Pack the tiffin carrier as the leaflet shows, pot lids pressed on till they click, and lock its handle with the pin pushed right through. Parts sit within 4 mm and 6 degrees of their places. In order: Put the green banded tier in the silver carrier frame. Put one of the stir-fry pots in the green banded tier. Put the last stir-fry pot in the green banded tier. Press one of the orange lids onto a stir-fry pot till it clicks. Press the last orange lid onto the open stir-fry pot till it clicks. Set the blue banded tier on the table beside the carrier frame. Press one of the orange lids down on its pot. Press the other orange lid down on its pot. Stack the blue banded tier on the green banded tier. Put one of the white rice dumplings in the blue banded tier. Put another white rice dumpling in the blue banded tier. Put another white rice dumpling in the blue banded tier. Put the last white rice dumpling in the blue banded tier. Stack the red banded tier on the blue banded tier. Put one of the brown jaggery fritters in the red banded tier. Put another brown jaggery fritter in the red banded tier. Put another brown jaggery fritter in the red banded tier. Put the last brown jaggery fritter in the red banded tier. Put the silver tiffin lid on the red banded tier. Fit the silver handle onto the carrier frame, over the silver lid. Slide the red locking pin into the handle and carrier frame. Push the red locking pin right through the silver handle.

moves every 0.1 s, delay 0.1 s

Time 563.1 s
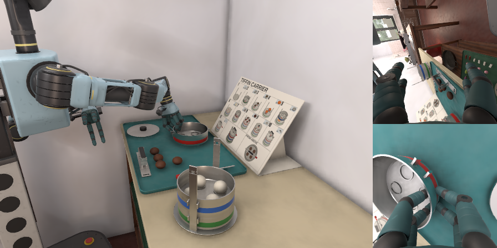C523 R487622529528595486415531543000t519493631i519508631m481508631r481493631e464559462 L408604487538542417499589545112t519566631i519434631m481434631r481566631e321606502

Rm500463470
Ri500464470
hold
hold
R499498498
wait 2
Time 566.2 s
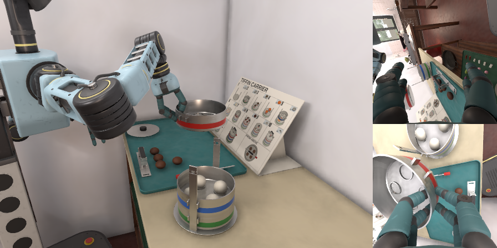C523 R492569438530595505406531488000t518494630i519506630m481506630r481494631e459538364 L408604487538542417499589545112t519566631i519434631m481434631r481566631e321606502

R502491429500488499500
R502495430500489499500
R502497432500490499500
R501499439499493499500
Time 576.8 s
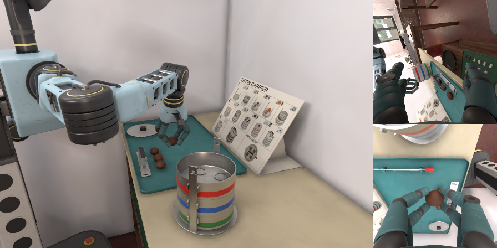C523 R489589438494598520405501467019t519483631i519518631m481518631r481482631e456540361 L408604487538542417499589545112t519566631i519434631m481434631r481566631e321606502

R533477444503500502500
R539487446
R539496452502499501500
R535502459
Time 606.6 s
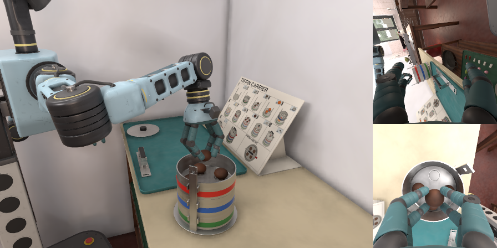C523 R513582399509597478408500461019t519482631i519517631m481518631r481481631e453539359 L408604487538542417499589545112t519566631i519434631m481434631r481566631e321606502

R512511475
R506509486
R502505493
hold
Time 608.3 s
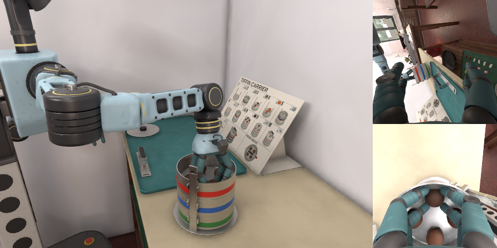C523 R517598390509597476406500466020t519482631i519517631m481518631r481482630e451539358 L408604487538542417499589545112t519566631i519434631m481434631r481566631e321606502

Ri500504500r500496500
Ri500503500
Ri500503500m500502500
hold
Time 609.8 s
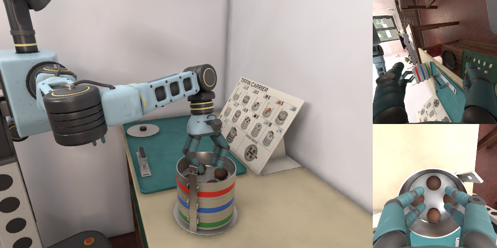C523 R513587398510597476407501464039t519472631i519527631m481527631r481472631e452538358 L408604487538542417499589545112t519566631i519434631m481434631r481566631e321606502

R468491562502480502500
R467497564503477503500
R467501565503475503500
R466503566503475503500
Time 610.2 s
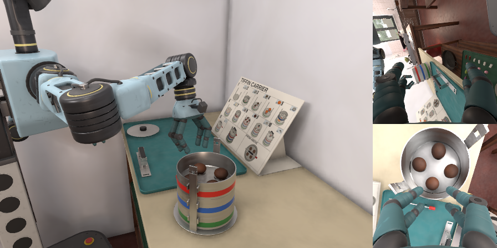C523 R503584418513597481417500445042t519471631i519529631m481529631r481471631e457539362 L408604487538542417499589545112t519566631i519434631m481434631r481566631e321606502

R466503566503474503500
R466503566503474503500e531504533 Le501500500
R466503566503474504500e531503538
R466503566503474504500e532502543
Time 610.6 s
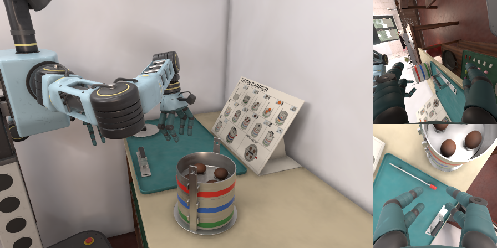C523 R493585439515598487436500423042t519471631i519529631m481529631r481471631e467541371 L408604487538542418499589545112t519566631i519434631m481434631r481566631e322606502

R466503566503474504500e531502548
R466504566503474504500
R466503566503474504500
R466503565502474504500
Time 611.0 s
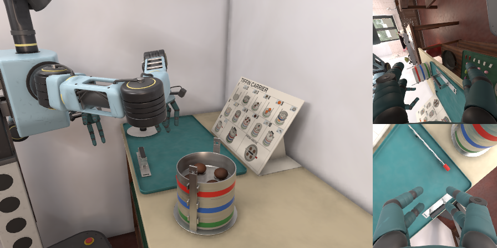C523 R482586461513599494460499408042t519471631i519529631m481529631r481471631e477542386 L408604487538542418499589545112t519566631i519434631m481434631r481566631e322606502

R466503565502474504500
R466504566502473504500
R466504566502474504500
R466504566501474504500
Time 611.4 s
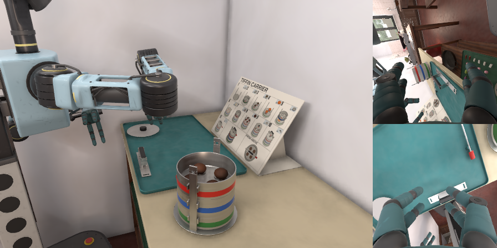C523 R472587482510599498488499401042t519471631i519529631m481529631r481471631e483543407 L408604487538542418499589545112t519566631i519434631m481434631r481566631e321606502

R466503566501474504500
R466503566501474504500
R466503566501474504500
R466504566501474503500
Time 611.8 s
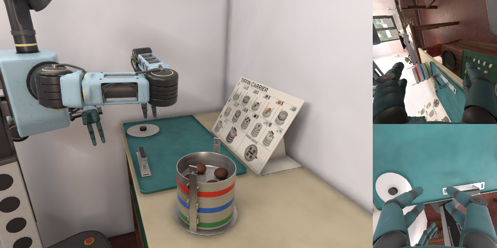C523 R461588503505600500517499401042t519471631i519529631m481529631r481471631e483544429 L408604487538542417499589545112t519566631i519434631m481434631r481566631e321606502

R466506565500474503500
R467511564500476503500
R468518562500478503500
R471530556501484502500
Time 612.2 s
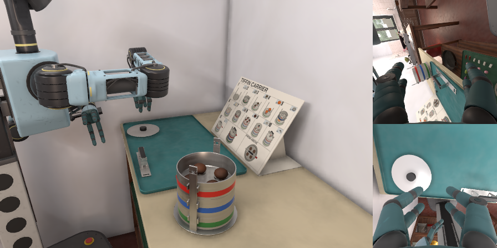C523 R451591524501600499544499410042t519471631i519529631m481529631r481471631e475544450 L408604487538542417499589545112t519566631i519434631m481434631r481566631e321606502

R475539548502489501500
R482545534
R488545522
R494539512
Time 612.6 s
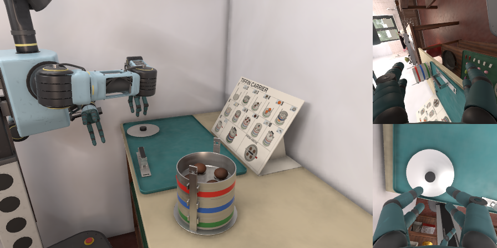C523 R443601538499600499554499416042t519471631i519529631m481529631r481471631e463548465 L408604487538542417499589545112t519566631i519434631m481434631r481566631e321606502

R497531505
R499520502
hold
hold
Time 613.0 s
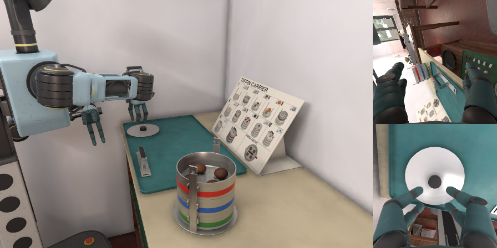C523 R442612542500600500555500416042t519471631i519529631m481529631r481471631e460553467 L408604487538542417499589545112t519566631i519434631m481434631r481566631e321606502

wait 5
R500500498
hold
hold
hold
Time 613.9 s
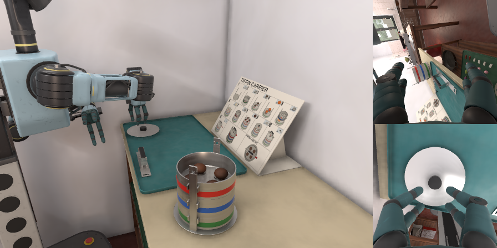C523 R442613542500600501555500416042t519471631i519529631m481529631r481471631e460553467 L408604487538542417499589545112t519566631i519434631m481434631r481566631e321606502

R500509499
R500518499499500500500
R500525499t500506499i500490498m500490498r500510499
R500525499t500502500i500498500m500498500r500502500
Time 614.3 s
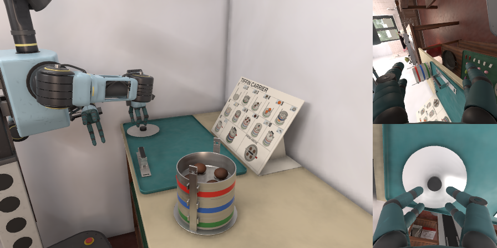C523 R442617542500600500555500416042t519471631i519529631m481529631r481471631e460554467 L408604487538542417499589545112t519566631i519434631m481434631r481566631e321606502

R500520499t500509498i500486496m500486496r500514497
R500515499t500499501i500503501m500503501r500498501
hold
Rt500496502i500506502
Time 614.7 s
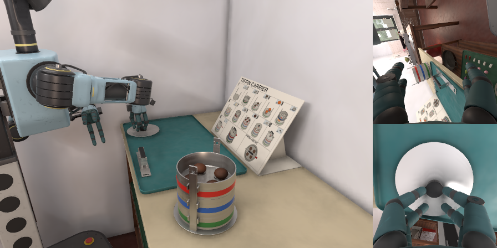C523 R442623542500600499555500416032t519475630i519523630m481521630r481478630e458557468 L408604487538542417499589545112t519566631i519434631m481434631r481566631e321606502

hold
Rt500505500i500495500m500495500r500505500
Ri500495500m500495500r500505500
Rt500506500i500494500m500495500r500505500
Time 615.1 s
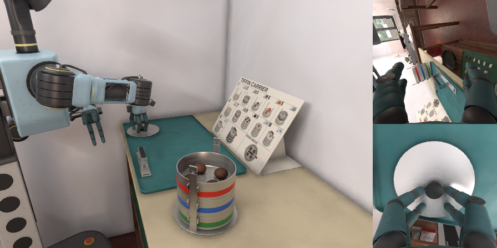C523 R442624542500600500555500416034t519475632i519525631m481525631r481476631e458558468 L408604487538542417499589545112t519566631i519434631m481434631r481566631e321606502

Rt500501500i500498500m500495500r500505500
R500500498i500499500m500495500r500505500
Rm500495500r500505500
Rm500495500r500505500
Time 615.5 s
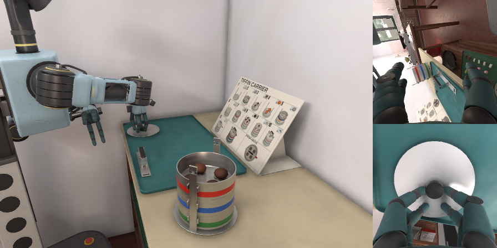C523 R442624542500600500555500416031t519476632i519524632m481519631r481482631e458558468 L408604487538542417499589545112t519566631i519434631m481434631r481566631e321606502

Rm500495500r500505500
Rm500495500r500505500
Rm500495500r500505500
Rm500495500r500505500
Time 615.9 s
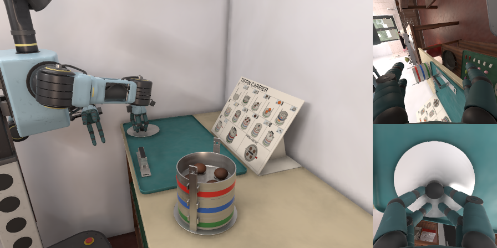C523 R442624541500600500555500416031t519476632i519523632m481514631r481486631e458558467 L408604487538542417499589545112t519566631i519434631m481434631r481566631e321606502

Rm500495500r500505500
Rm500495500r500505500
Rm500495500r500505500
Rt500506498i500491497m500493497r500507497
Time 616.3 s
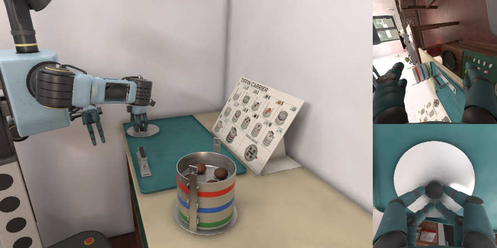C523 R442624541500600500555500416031t519476632i519523632m481508631r481492631e458558467 L408604487538542417499589545112t519566631i519434631m481434631r481566631e321606502

Rt500518493i500474489m500478487r500522487
Rt500528487i500460478m500466474r500534474
Rt500530485i500457473m500463469r500537469
Rm500464470
hold
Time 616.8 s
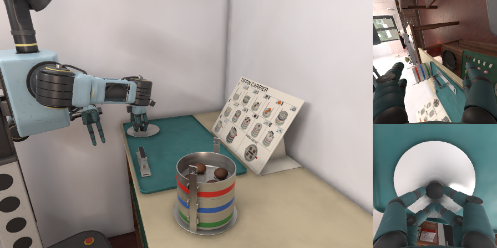C523 R442624541500600499555500416026t519479630i519521631m481505630r481495630e458558467 L408604487538542417499589545112t519566631i519434631m481434631r481566631e321606502

Ri500457473
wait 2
R500490497
R502481494
R506470486
R511463476500502500500
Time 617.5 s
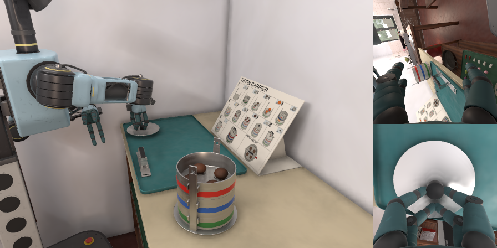C523 R443621540500600500555500416026t519479630i519522631m481505630r481495630e459557467 L408604487538542417499589545112t519566631i519434631m481434631r481566631e321606502

R518461464500506500500
R523461453500511500500
R526464445500516500500
R528466440499520500500
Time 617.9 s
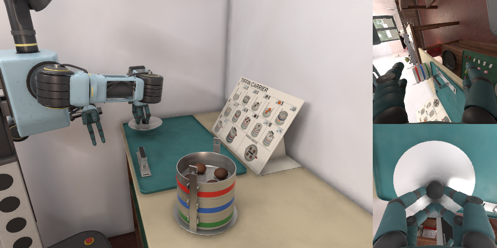C523 R448609529500600501548500413026t519479630i519522631m481505630r481495630e469552458 L408604487538542417499589545112t519566631i519434631m481434631r481566631e321606502

R529469438499522500500
R530471438499523500500
R530472438499524500500
R530473437498524501500
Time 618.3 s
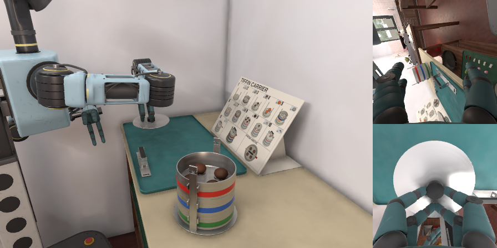C523 R457600512500600501529501404026t519479630i519522631m481505630r481495630e480548439 L408604487538542417499589545112t519566631i519434631m481434631r481566631e321606502

R530473437498524501500
R530473437498524500500
R529472438499523500500t500528487
R529472438499523500500
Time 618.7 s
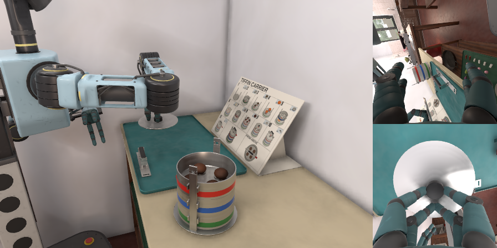C523 R468590490500600501499501400026t519479630i519522631m481505630r481495630e484545418 L408604487538542417499589545112t519566631i519434631m481434631r481566631e321606502

R529472438499523500500
R530473437498524500500
R530474437498524500500
R530475437498524500500
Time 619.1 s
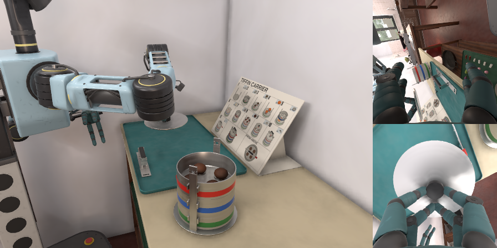C523 R478581470500600501474501404026t519479630i519522631m481505630r481495630e481542397 L408604487538542417499589545112t519566631i519434631m481434631r481566631e321606502

R530478437499524500500
R530481436499523500500
R530484435499523500500
R530486434499523500500
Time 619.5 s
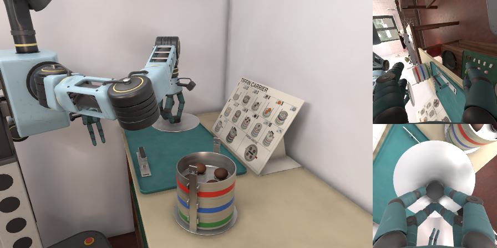C523 R488575449500600500449500414026t519479630i519522631m481505630r481495630e473540379 L408604487538542417499589545112t519566631i519434631m481434631r481566631e321606502

R531489434499524500500
R531492434499524500500
R531495434499523500500
R529497436499520500500
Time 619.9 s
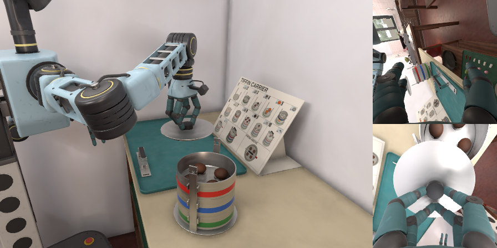C523 R499572428499600500429500430026t519479630i519522631m481505630r481495630e463539367 L408604487538542417499589545112t519566631i519434631m481434631r481566631e322606502

R526498442499516499500
R523498450499511499500e486502488
R518498460
R513498470499503499500
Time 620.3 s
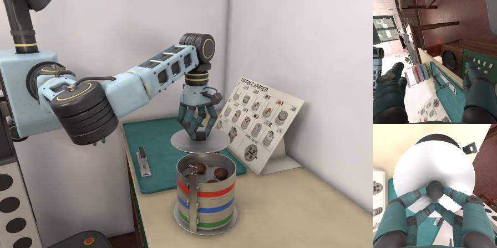C523 R508571410499600500418500443026t519479630i519522631m481505630r481495630e455538360 L408604487538542417499589545112t519566631i519434631m481434631r481566631e322606502

R508499482
R503499491
Rt499527487i501456472
hold
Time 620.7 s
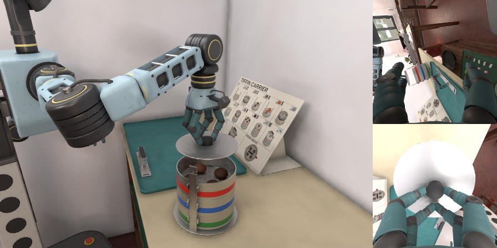C523 R511571404500600500417500445026t519479630i519522631m481505630r481495630e453539359 L408604487538542417499589545112t519566631i519434631m481434631r481566631e322606502

hold
hold
hold
R498499501
R498498502
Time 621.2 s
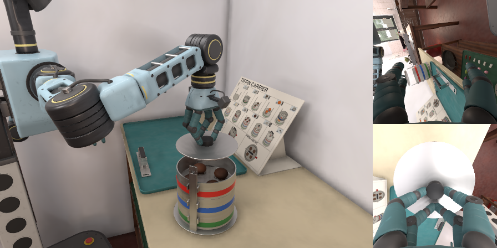C523 R511571404500600500417500445026t518479630i519521631m481505630r481495630e453539359 L408604487538542417499589545112t519566631i519434631m481434631r481566631e322606502

hold
R498498501
hold
hold
R499503500499501501500
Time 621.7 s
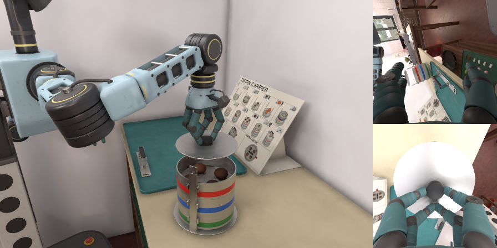C523 R510571404500600500417500445026t518479630i519521631m481505630r481495630e453539359 L408604487538542417499589545112t519566631i519434631m481434631r481566631e322606502

R499508500
R500515500
R499520500499500501500
R499524499
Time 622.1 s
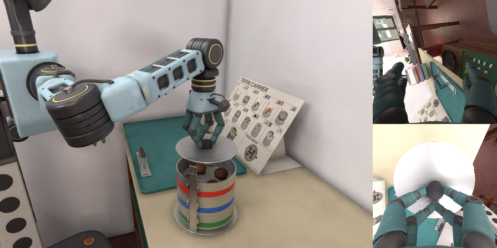C523 R511574404499600499416498445026t518479630i519521631m481505630r481495630e453539359 L408604487538542417499589545112t519566631i519434631m481434631r481566631e322606502

R498527499
R499526500
R498522501
R498517501
